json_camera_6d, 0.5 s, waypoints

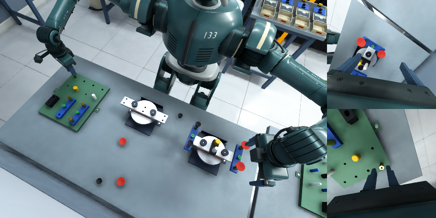R -455 -188 846, -6 44 89, -76 -60 25, 27. L 279 170 540, -5 45 89, -11 88 -45, 110. Base. Camera 757, 6 -46 -89
{"right": {"position": [-0.455, -0.188, 0.846], "rotation": [-0.642, 0.668, -0.375, -0.764, -0.596, 0.246], "gripper": 0.027}, "left": {"position": [0.279, 0.170, 0.540], "rotation": [0.993, 0.117, -0.007, -0.107, 0.884, -0.454], "gripper": 0.110}, "base": [0.000, 0.000, 0.000]}

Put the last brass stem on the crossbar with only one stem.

{"right": {"position": [-0.458, -0.174, 0.874], "rotation": [-0.642, 0.669, -0.374, -0.764, -0.597, 0.244], "gripper": 0.027}, "left": {"position": [0.279, 0.170, 0.540], "rotation": [0.993, 0.117, -0.007, -0.108, 0.884, -0.454], "gripper": 0.110}, "base": [0.000, 0.000, 0.000]}
